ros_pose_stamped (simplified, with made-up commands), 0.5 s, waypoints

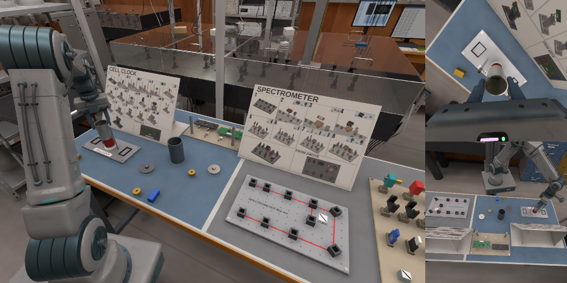R 526 259 130, 0 0 -100, 61 -80 0, 49. Base. Camera -78 -333 595, 77 16 -62, 19 -98 -1
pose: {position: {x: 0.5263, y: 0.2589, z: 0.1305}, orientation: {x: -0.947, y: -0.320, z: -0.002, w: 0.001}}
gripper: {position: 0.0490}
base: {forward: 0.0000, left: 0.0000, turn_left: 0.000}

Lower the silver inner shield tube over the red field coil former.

pose: {position: {x: 0.5261, y: 0.2585, z: 0.0840}, orientation: {x: -0.947, y: -0.320, z: -0.002, w: 0.001}}
gripper: {position: 0.0429}
